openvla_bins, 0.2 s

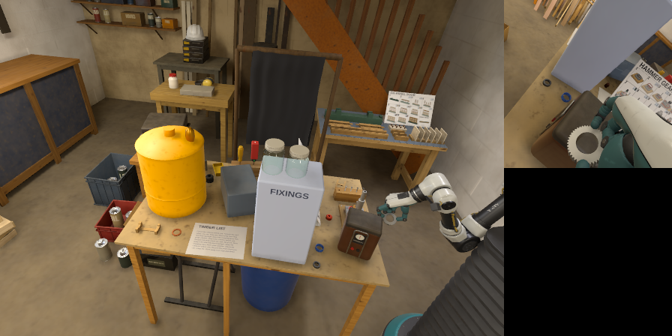R 562 209 1139, -6 82 57, -96 -20 18, 28, tips 16 18 107, 17 77 108, 7 45 62, -10 43 56, -22 42 51. Base. Camera 1038, 5 -82 -57

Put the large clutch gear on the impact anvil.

128 128 128 128 128 128 34 128 128 128 128 128 128 128 128 128 128 128 128 128 128 128 118 122 129
